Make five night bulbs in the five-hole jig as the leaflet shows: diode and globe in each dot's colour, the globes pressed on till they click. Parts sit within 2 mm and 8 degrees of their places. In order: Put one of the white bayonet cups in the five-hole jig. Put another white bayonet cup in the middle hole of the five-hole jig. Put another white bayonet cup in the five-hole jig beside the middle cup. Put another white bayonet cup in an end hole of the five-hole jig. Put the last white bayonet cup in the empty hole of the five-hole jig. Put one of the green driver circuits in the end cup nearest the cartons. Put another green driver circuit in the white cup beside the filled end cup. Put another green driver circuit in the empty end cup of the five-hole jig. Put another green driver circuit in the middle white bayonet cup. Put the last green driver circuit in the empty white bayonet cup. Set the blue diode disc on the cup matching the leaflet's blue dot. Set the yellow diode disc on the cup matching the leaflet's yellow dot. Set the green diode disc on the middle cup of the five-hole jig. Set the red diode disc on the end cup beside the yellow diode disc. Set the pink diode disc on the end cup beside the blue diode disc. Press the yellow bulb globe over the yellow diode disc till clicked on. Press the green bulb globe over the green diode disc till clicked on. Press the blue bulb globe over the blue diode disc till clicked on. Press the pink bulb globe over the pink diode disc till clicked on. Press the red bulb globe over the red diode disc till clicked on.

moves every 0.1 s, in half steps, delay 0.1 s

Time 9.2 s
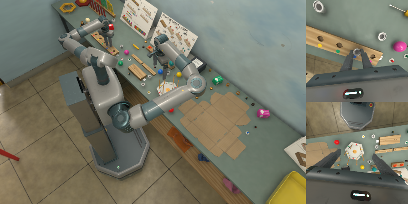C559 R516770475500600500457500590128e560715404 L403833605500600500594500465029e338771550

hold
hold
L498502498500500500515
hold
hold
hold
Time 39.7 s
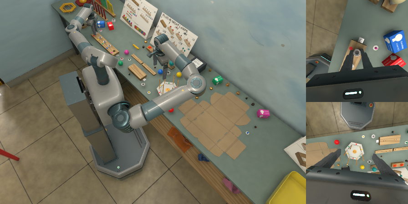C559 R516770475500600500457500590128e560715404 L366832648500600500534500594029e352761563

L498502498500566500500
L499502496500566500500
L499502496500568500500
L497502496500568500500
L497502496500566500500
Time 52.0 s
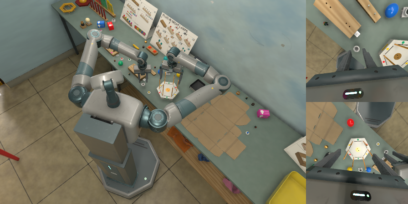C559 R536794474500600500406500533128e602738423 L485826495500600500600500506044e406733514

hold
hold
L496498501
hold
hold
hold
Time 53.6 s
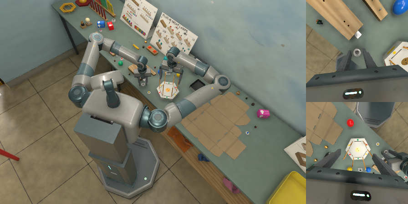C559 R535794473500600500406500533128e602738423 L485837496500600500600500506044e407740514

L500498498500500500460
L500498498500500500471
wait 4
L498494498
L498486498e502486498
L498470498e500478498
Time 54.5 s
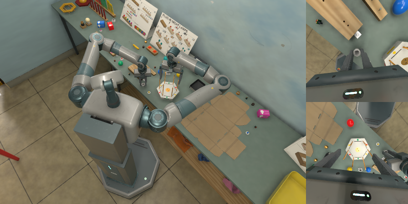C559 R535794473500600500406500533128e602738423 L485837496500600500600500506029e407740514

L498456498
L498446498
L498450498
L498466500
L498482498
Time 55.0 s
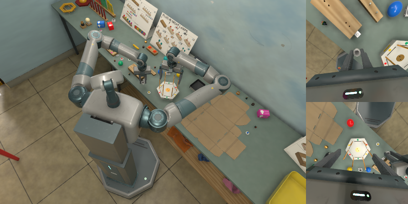C559 R535794473500600500406500533128e602738423 L485828496500600500600500506029e406734514

L498494498
hold
hold
R522498498502504500460 L493478507
R550498496504510499460 L483460519
R586496494506518499460 L464458548500502500500
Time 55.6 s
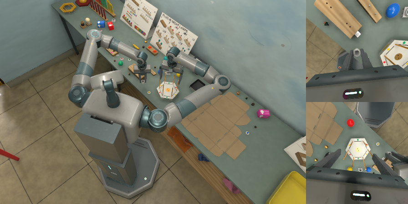C559 R536794473500600500406500533119e603738422 L484826496500600500600500506029e405733514

R610496491507522497460 L445472574
R632496489507526495460 L431486595500504500500e423500501
R647500490507530495479 L422492605e422504499
R657508488507532495500 L421494609500504500500e424504496
R661516487509532492500 L421494609
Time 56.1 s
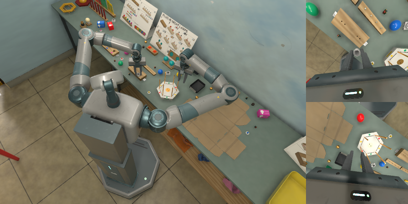C559 R560793473502600505412499548029e611741404 L473820511500600499600500504029e391730513

R661524487509530492500e521516410 L421494609502504502500
R659530488509530492500e515512422 L421496609502504502500
R659534488509532492500 L419496609
R658536486508532490500 L419498609502504500500
R660536485506532491500 L419498607
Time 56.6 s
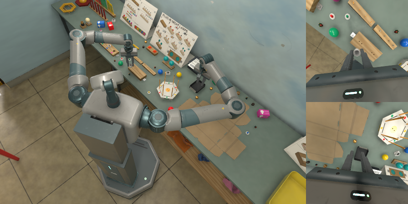C559 R595799471507599509426499567029e616744384 L457819535500600499600500502029e377732512

R659536488506532489500 L421500607502504500500
R659538488506532489500 L421500609e485514499
R659538488508530488500 L421502609502504502500e494512499
R659540488506530489500 L419502609e502514502
R659540488506530489500 L421502607502504500500e511520506
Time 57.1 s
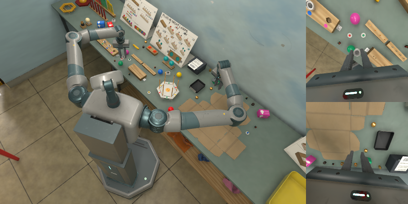C559 R629807469516598511444500583029e617748376 L440819558500600499600500499029e370735511

R657542488506532489500 L421504607502504500500
R657544488506532489500 L423504607
R657544488504530487500 L424506604502504502500
R654544487504530487500e494514566 L429512595
R642540489504528487500 L449526571
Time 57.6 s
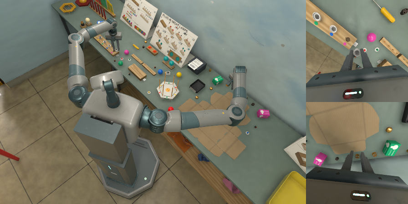C559 R664817466524597510464500593029e617751380 L423820581500600499600499496029e374741512

R626534490504526489500 L466538543
R602526492502520489500 L483532519
R578520495500516492500
R547510499
R520502500501504496500
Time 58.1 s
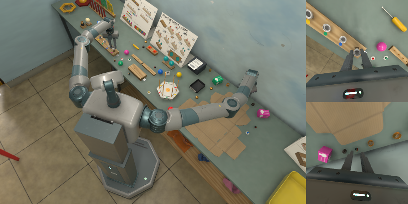C559 R690825464531595506481500598029e614754395 L415826591500600500600500495029e380747514

hold
hold
hold
L498500498
hold
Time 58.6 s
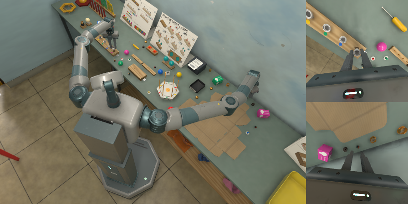C559 R693826464532594506483500599029e613755397 L416826591500600500600500495029e380747514

hold
R494496501
hold
R494494501
hold
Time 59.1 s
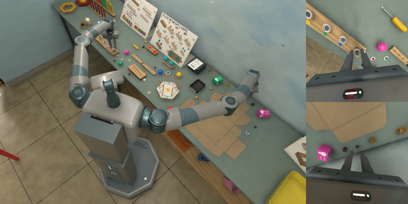C559 R693826464532594506483500598029e613755397 L416826591500600500600500495029e381747514

hold
hold
R498504498500502500484 L498512498
R498512498 L498528498
R498526498 L499536496
R498538498500502498500 L500534498500504498500
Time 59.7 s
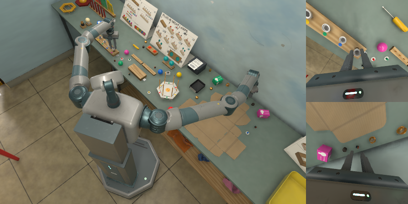C559 R693827465532594505483500599029e613756398 L416829591500600500600500495029e381749514

R497546496 L498520498500516498500e516514501
R497546496 L498510498500530498500e516508501
R497534496 L497504496500540500500
R496522499 L497504496500542502500
L500506498500522500500
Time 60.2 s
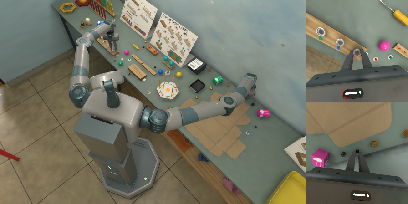C559 R693836464533594505484500599013e612759400 L415833591500600500598500481029e382750514

L500506498502498500500
L500506498502488500500
R498500498
hold
hold
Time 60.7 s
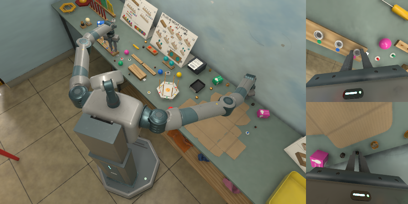C559 R693837465533594505484500599013e612760400 L416834591500600500597500476029e382751514

L498498498500500500515
hold
hold
hold
hold
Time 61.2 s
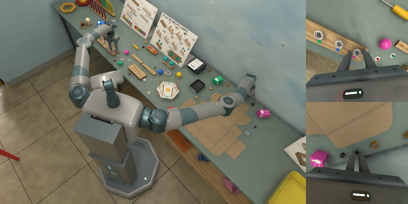C559 R693837465533594505484500599013e612760400 L416834592500600500597500477044e382751514

hold
hold
hold
L497498494
hold
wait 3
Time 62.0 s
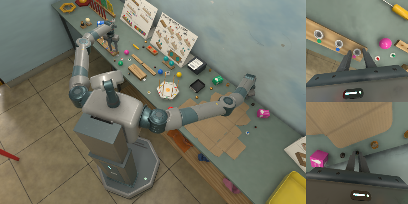C559 R693837465533594505484500599013e612760400 L415834591500600500597500477044e381751514

R498500498500500500487 L500498498
hold
hold
hold
hold
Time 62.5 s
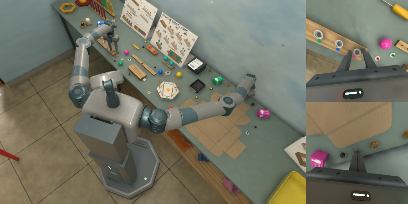C559 R693837465533594505484500599000e612760400 L415834591500600500597500477044e382751514

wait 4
R497498496
R495496497500504500500
R487496496500516500500
R477496496500532500500
R469496498500542500500
R469496498500542500500
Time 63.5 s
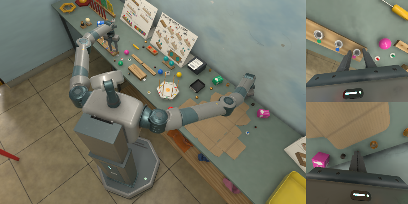C559 R691837464533594503492500600000e612760399 L416834591500600500597500477044e382751514

R477498498500530500500
R487502498
R493502497
hold
hold
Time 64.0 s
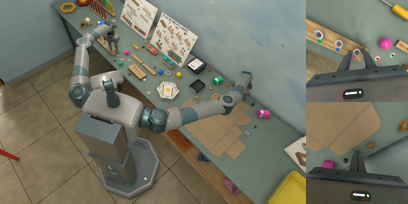C559 R688837464534594496512500599000e612759401 L416834591500600500597500477044e381751514

R497502496500498502518
hold
hold
R498498498500500500500
hold
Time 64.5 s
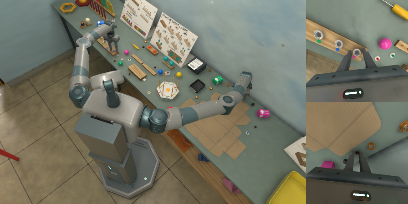C559 R688838464533594496512500599018e612760401 L416834591500600500597500477044e382751514

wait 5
R497496496
hold
hold
hold
R497474496 L499474496
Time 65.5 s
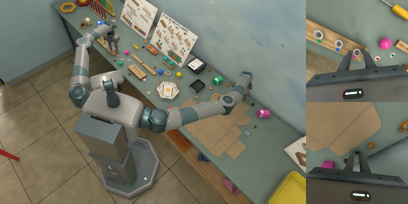C559 R688837464533594496512500599018e612760401 L416834591500600500597500477044e381751514

R497452496 L505452493500502500500
R498430498500492500500 L533442479500512498500
R498428498500482500511 L564452463500526498485
R498448498500472500500 L592468450500536500500e523474502
R498474498500468500500 L609480442500542500500e533478502
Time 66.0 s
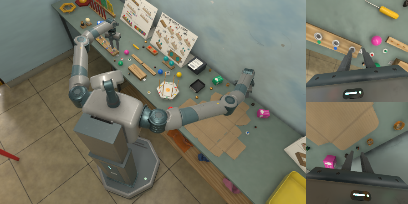C559 R688827464533594498506500600029e613755398 L422826588500600500595500468029e380747514

R498492498500470500500 L615488439500544500500e544482504
R498498498500476500500 L614492437498544500500
R496498499 L614492437498544500500
R496498499500492500500 L614492437500544498500
L614494437500544498500e564500502
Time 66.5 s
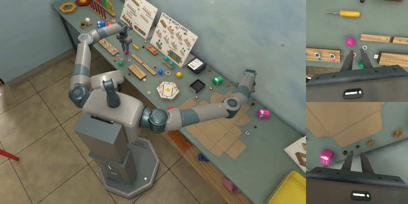C559 R688826464533594504488500599029e614754393 L448823576499600500580501439029e388742514

L614496437500544498500e574500502
L615496439500544500500e581500499
L615498439500544500500e585504496
R498496498 L617500439500544498500e588504493
L615502439500544498500
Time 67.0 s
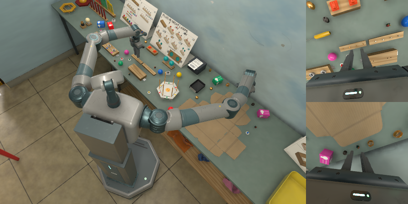C559 R688826464533594504487500599029e615754392 L473823563499600500556501417029e402741515

L615504439500546498500
L615506439500544500500
L611506440500542500500
L603508441500540500500e597516475
L588506450500534498500e585512475
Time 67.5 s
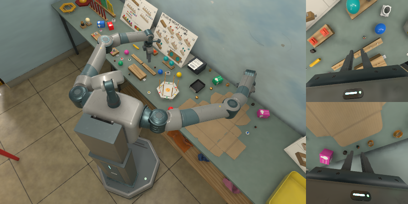C559 R688826464533594504487500599029e615754392 L498825551499600500526500403029e421744512

L570504462500528498500
L540502476
L518498488
L503498495502502500500
hold
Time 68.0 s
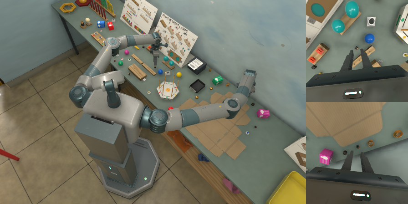C559 R688826464533594504487500599029e615754392 L510826545500600500511500401029e433745509

hold
hold
R485496487500520500500
R472492473500540502500
R455490458501564504500
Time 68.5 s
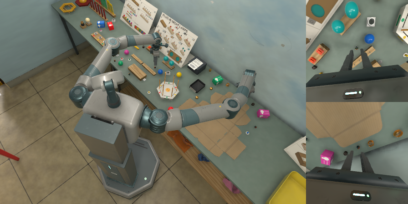C559 R687826463533594502493500600029e615754392 L510826545500600500510500401029e433745509

R445488447502582508500
R438488443504594511500
R438490445507598515500
R442490450510600519500
R445492460514600518500
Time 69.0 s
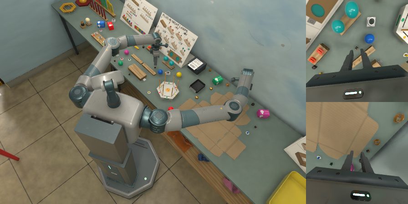C559 R676824452522597488553499585029e616753388 L510826545500600500511500401029e433745509

R455492470516600517500
R465494478519600515500
R475494486520600510500
R484496493520600506500
R491496498517600503500e501498482
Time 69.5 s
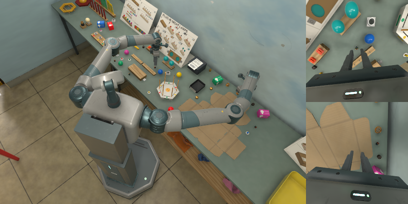C559 R668823447503600492596499527029e616753383 L510826545500600500511500401029e433745509

R496496499514602499500
R498496500510602498500
R498496500508602498500
R498496498504602499500
R500498498502602500500
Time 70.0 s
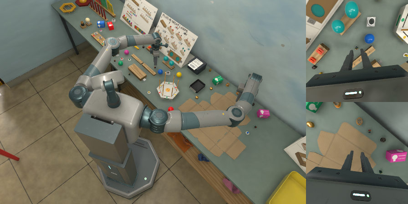C559 R668823447500600500588500453029e617753379 L510826545500600500511500401029e433745509

R500498498500602500500
R500498498500604500500
R497496496500604500500
R497496496498602502500
R495496497499602506500
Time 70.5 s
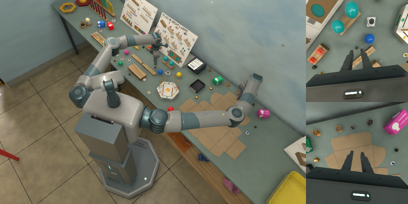C559 R668823447500600500531500405029e617754378 L510826545500600500511500401029e433745509

R496496499500602510500
R496498501503602514500
R499498504505600517500
R504498511510600519500
R514498518512600518500
